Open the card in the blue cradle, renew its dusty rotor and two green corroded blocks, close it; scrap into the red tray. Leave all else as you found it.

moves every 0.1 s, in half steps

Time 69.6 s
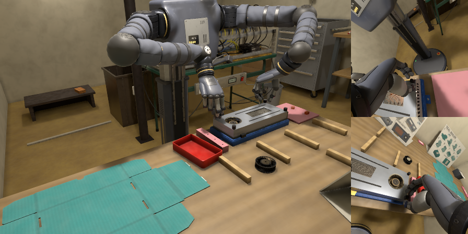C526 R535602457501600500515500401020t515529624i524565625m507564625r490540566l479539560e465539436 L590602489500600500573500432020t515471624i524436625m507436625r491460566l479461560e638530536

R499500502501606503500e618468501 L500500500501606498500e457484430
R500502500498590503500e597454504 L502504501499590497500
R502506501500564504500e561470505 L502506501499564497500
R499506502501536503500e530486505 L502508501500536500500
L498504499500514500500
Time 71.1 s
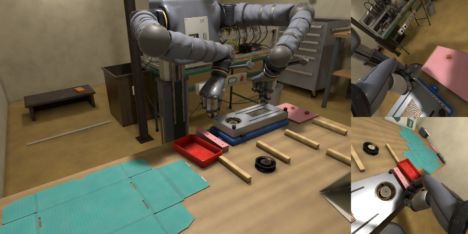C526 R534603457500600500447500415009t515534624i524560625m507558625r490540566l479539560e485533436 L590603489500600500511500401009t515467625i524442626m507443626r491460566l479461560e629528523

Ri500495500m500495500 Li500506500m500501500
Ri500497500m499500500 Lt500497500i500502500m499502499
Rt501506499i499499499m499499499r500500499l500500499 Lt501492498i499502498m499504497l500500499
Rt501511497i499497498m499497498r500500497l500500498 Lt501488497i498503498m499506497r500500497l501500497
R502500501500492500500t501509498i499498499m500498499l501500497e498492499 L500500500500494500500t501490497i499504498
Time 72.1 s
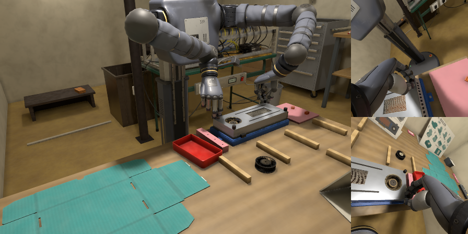C526 R535604457500600500514500401004t515536624i524557625m506554624r490540561l479540555e475522435 L590603489501600500572499430004t514466624i524447625m506446625r490460560l479461555e637529534

R500500500501398498500t501512496i499494498m500496498l500500498e384488504 L502500501500396500500t502487496i499505498m500507497
R502500501500398500500r500501497l500501498e369508512 L502500501499396502500r500499497l500499498
R502500501500396500500l500501498 L501500503499396502500t503487496e534490588
R502500501501396498500 L502500504500396500500r500499498
R501500503501400498500 L502500504500402500500
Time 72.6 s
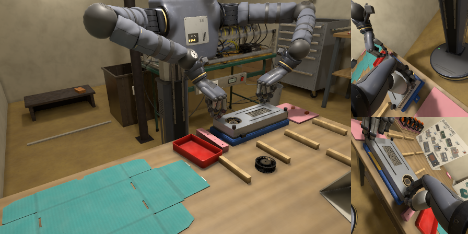C526 R534604457499600500589501455003t515537624i524556625m506554624r490541557l478540552e447517439 L590603489501600501598499520003t514465624i524447625m506446626r490459557l479460552e646527556

R501498503501426498500r500501499l500501499 L501498503499428502500r499499499l500499499e509472546
R503498502501456498500 L501500503497456501500
R503498502501468498500t500509498i499495498m500496499r500501499 L501500503498468499500e499472509
R502498504500470500500t500511497r500502499e525466502 L501500503500470500500
R501500503500472500500i498494498m500496498e516482501 L501500503500472500500t503489497i498505499r500499499l500499500
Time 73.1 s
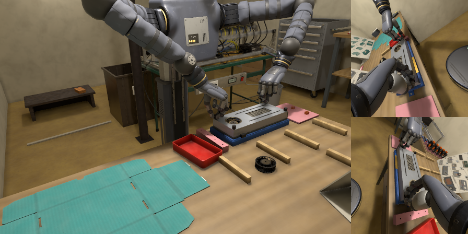C526 R534603457500600500600500501004t515536624i524556625m506554625r490542556l478541551e450505441 L590603489500600500578500563003t514465624i524446625m506446626r490458556l478459551e647520563

R501500503502472501500i498495498e507494500 L501500503500472500500t503488496i498505498m499508496e494466494
R501500503500470500500t501512496e506500499 L501500503500472500500i498506498e490458489
R501500503500470500500e501506498 L501500503500472500500
R503500502500472500500 L501500503501472498500t502490497m500507497
R502500504501472498500t500509497i499495498m500497499 L501500503501472498500t502491497i499505498
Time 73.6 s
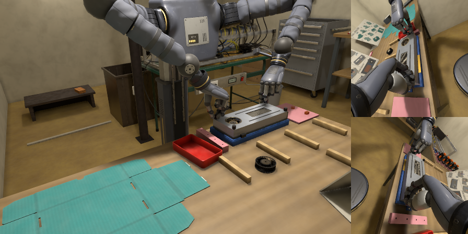C526 R534604457499600500596501527004t515536624i523556625m506554624r490543556l478541551e450506440 L590603489500600500559500581003t514464624i524446625m506446626r490457556l478458551e646513561

R502498504501470498500t501512496m500497499 L499500502500470500500t502490497i498506498
R501498503500470500500e479554496 L501500503500470500500t502488496m500508496
R502498504500470500500i499495498m500496498 L501500503500472500500t502487496i498506498
R502498504500470500500e493544496 L501500503500470500500
R501498503500454500500e502558494 L500500504502454501500
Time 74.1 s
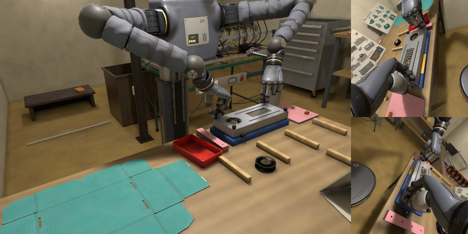C526 R534604457500600500587500550004t515536624i523556625m506554624r490543556l478541551e445519439 L590603489500600500538499592003t514465624i524446625m506447626r490457556l478458551e647521565

R501498503500430500500 L500500504502430501500
R501498503500410500500 L501500503500410500500
R501498503500400500500 L501500503500400500500e487542435
R500498504500398500500 L499500502500396500500
R501500503500396500500e593506488 L499500502500396500500e465536398
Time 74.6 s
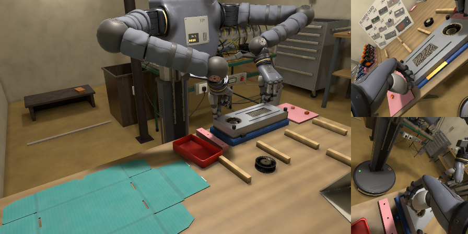C526 R535603457501600500522500598004t515536624i524556625m506554624r490543556l478541551e459529436 L590603489499600500457499590003t515465624i524446626m507447625r490457556l478458551e645533554

R499500502500396500500 L499500502501396498500
R499498502499396502500e593498500 L499500502501396498500e452538403
R499498502499396502500e589490505 L499498502503396499500e448502406
R499498502499394502500e585478509 L499498502503396499500e445466408
R499496502499414502500 L499496502504416498500e455450429
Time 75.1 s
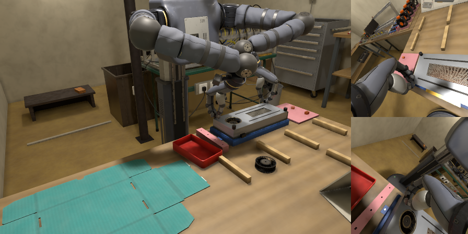C526 R535603457501600501432500573004t515536624i524556625m506554624r490543556l478541551e482527436 L590603489499600499401499516003t515465624i524446626m507447625r490457556l478458551e633536529

R499496502498456503500 L499494502501456498500e472458461
R497496501t499510497i499496499m500497499 L499494502
Rt499508497i500497499m500498499 L499496502502498501500t501489497i499506498m499506497
R500500500500500500500 Lt501491497i499505498
hold
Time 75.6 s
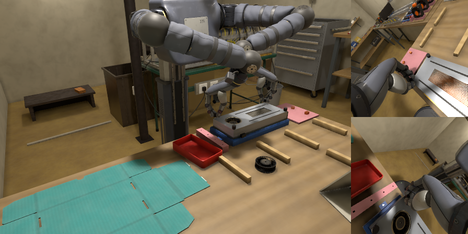C526 R535602457500600500419500559004t514537624i524557625m506555625r490543556l478541551e486526436 L590602489499600499400499496003t515465624i524446626m506447625r490457556l478458551e630530525

Rm500496498
R496488500498504499500 L500488500501502498500m500505498e499482497
R492468497498516499500e492488497 L498462499501506498500e498460499
R483462494500534500500e457482494 L488452493500522500500e499454502
R468478487500558500500e429490493 L475468479500550500500e497466501
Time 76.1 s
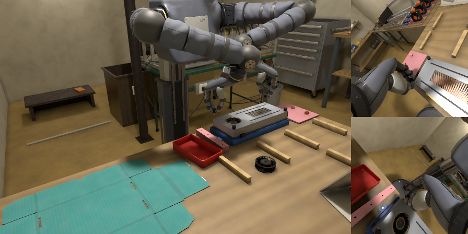C526 R533598457500600500427500569004t514537624i525557625m506555625r490543556l478541551e481523436 L589596489500600500400500504004t515465624i524446625m506447626r490457556l478458551e630524524

R460494482500576500500e407498493 L467484470500572500500e496472502
R457502482500582500500t501508498m500495498e400504501 L465492466500580500500e505472508
R460514484500578500500e405510504 L467496467500580500500t501489497m500506497e506476513
R467530489500568500500e420518506 L467500470500580500500t501488496e510480518
R478542491500550500500t501509498i498496499e446522511 L465498469499582502500t501487496i498506498m500507497e516484524
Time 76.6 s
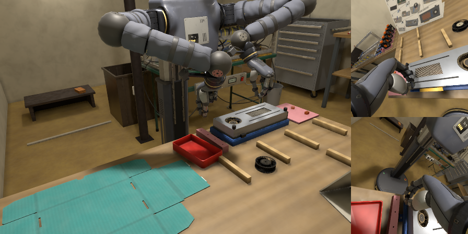C526 R523599452500600499483500599004t515537624i525557625m506555625r490543556l478541551e457525436 L581594481500600501422500563003t515465624i524446625m506447626r490457556l478458551e631517527

R489546495501524498500t501510497i498495499e476522504 L467498467499582502500e516486527
R497544498m499494497e500520500 L468498465500580500500e517486525
R501534498500500500500t501511496i499494498 L468500468500580500500m499507496e514488523
R502522501 L470498469499576502500e509484520
Rt501508497m500495498 L472498473499568502500
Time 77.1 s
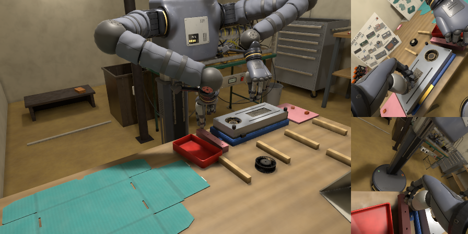C526 R521610451500600500500500600003t515538624i524557625m506555625r490543556l478541551e455529436 L571594471501600501494499600003t515465624i524445626m506447625r490457556l478458551e634513532

Ri499495498 L478496479499550502500
Rt501508498 L490498489499524502500
Ri499496499 Lt500489497i499506498m500506498
Rm500496498 Lt500491497i499505498m500505498
L500500500
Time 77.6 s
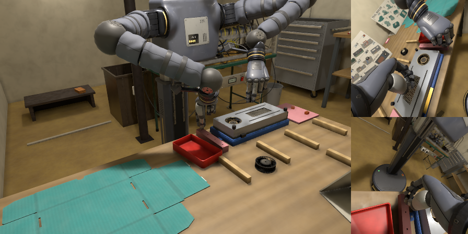C526 R521610451500600500500500600003t515537624i525557625m506554625r490543556l478541551e455530436 L568593468500600500517500599003t515465624i524446626m507447626r490457556l478458551e634511533

hold
Li499504499
L498502499
R500500500
hold
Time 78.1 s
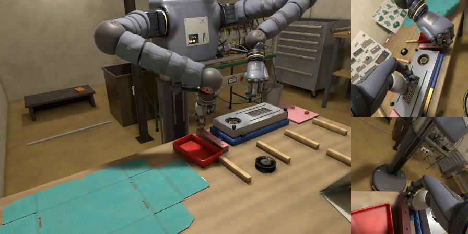C526 R521610451500600500500500600004t515537624i525557626m506554625r490543556l478541551e455530436 L568594468500600500517500599004t515465624i524446626m507447626r490457556l478458551e634511532

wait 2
R500504500t501509497m500495498
R500506500
R500506500
Rt500510497i498495498
R500506500t501511496i498494498m499494497
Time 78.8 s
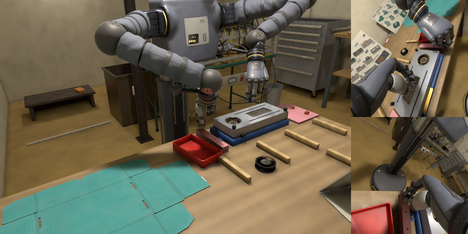C526 R521611451500600500500500600003t515537624i524557626m506554625r490543556l478541551e455530436 L568594468500600500517500599004t515465624i524446626m507447626r490457556l478458551e634511532

Rt501513496
R498504499i498493498m499493497
Rt501513495m500494497
hold
R500504500i499493497
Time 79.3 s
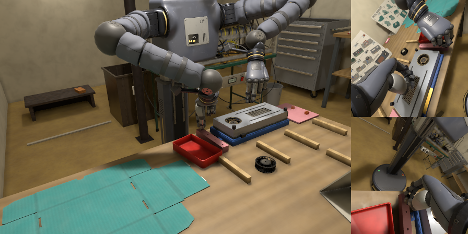C526 R521611451500600500500500600003t515538624i524557626m506554625r490543556l478541551e455530436 L568594468500600500517500599004t515465624i524446626m507447626r490457556l478458551e634511532

hold
hold
hold
R500496500
R500494500
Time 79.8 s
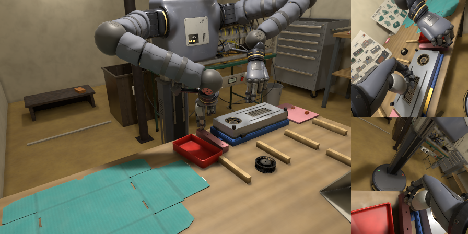C526 R521611451500600500500500600002t515537624i524556625m506554624r490543556l478541551e455530436 L568594468500600500517500599004t515465624i524446626m507447626r490457556l478458551e634511532

Rt501511497i498495498m500495498
R498498499t501509497m500496498
hold
hold
Rt500509497
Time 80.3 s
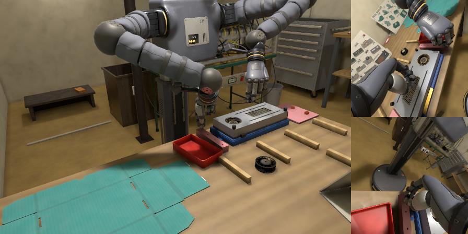C526 R521610451500600500500500600003t515537624i524557625m506554625r490543556l478541551e455530436 L568594468500600500517500599004t515465624i524446626m507447626r490457556l478458551e634511532

hold
hold
R500502500
R499506502
R501508503
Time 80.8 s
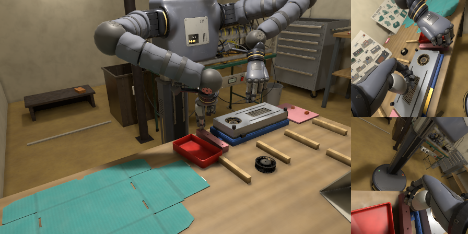C526 R521611451500600500500500600003t515537624i524557625m506554625r490543556l478541551e455530436 L568594468500600500517500599004t515465624i524446626m507447626r490457556l478458551e634511532

R502510501
R500508500
hold
hold
hold
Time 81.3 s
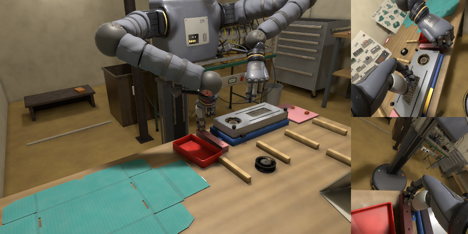C526 R521612451500600500500500600003t515537624i524557625m506554625r490543556l478541551e455531436 L568594468500600500517500599004t515465624i524446626m507447626r490457556l478458551e634511532

R499502502
R500504500
hold
hold
Rt500508498i499496499m500497499
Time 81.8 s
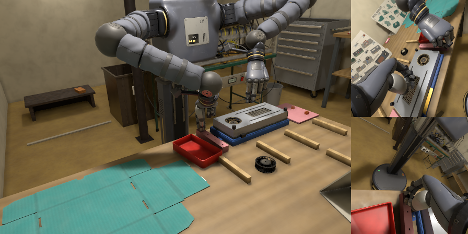C526 R521613451500600500500500600003t515537624i524557625m506554624r490543556l478541551e455531436 L568594468500600500517500599004t515465624i524446626m507447626r490457556l478458551e634511532

Rt500503500i500499500m500499500
Rt500499500i500501500m500501500
R499502502t500498500i500502500m500502500
Rt500496500i500503500m500503500
Rt500495500i500504500m500505500
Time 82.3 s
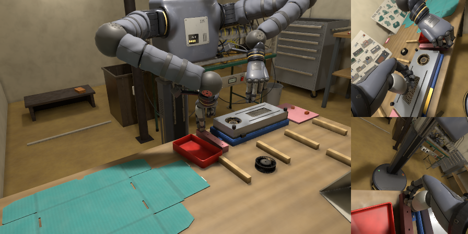C526 R521613451500600500500500600007t515535624i524559625m506556625r490543556l478541551e455531436 L568594468500600500517500599004t515465624i524446626m507447626r490457556l478458551e634511532

Rt500493500i500506500m500509500r500498504l500499504
Rt500492500i500506500m500507500l500499503
Rt501493500i500503500r500498507l501498506
Rt501494501r500500504l500500503
Ri500499500r500500504l500500503
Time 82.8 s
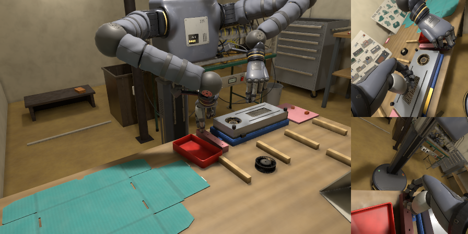C526 R521613451500600500500500600022t515528624i524565625m506565625r490541563l478540556e455531436 L568594468500600500517500599004t515465624i524446626m507447626r490457556l478458551e634511532

R500494500l500500502
R501484498r500500502
R499462497500502500500t500502500r500500502
R494444494500510500500t500503500l501500501
R478446479500538500500t500504500r500499501e441474515 Le500502500
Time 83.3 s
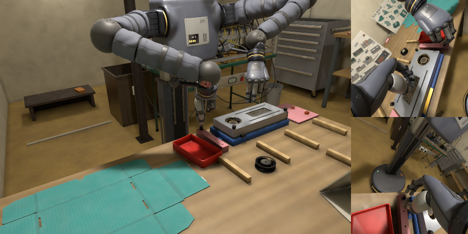C526 R521605451500600500503500600022t516527625i524564625m506565625r490541565l478540558e452528437 L568594468500600500517500599004t515465624i524446626m507447626r490457556l478458551e634511532

R464460463500568500500e408480529 L496498500500502500500
R455476455500582500500l500499501e397488539 L472500485500508500500
R453484454502584501500e400496546 L445500467500512500500
R455486452500584500500e406500552 L421502452500518500500
R455490452500584500500e413502556 L407504446500522500500
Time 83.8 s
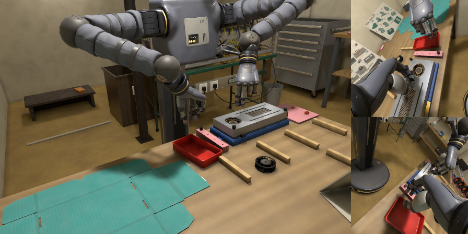C526 R508598438500600500574500567020t516529625i524564625m506565625r490540566l479539560e427525447 L555594460500600501528499596004t515465624i524446626m507447626r490457556l478458551e627512523

R456486453500584500500 L400502441500524500500
R456486453500582500500 L398502440500524500500t501489497i498505498m499507496e416500430
R460488455500578500500 L403502443499522502500t501488497i498506498e417502440
R462488459500574500500 L414508448497520501500t501487496i498506497m499508495
R468490465500562500500 L436528462497516501500m499507496
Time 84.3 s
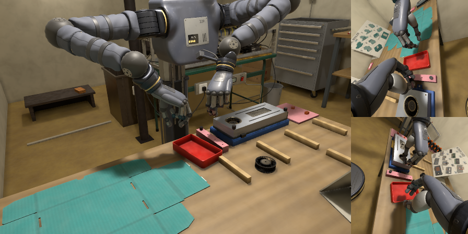C526 R497594425500600500600500500020t516529625i524564625m506565625r490540566l479539560e409527462 L529596445500600501547499588003t515465624i524446625m506448625r490457556l478458551e605513505

R477492473500548500500 L460548477500510500500e471566475
R488494485500528500500 L483556489500506500500e498582489
L498552496499502502500t501491498i499505499m500505498e508576498
R502500501 L503542499e510560504
L502530501e507544504
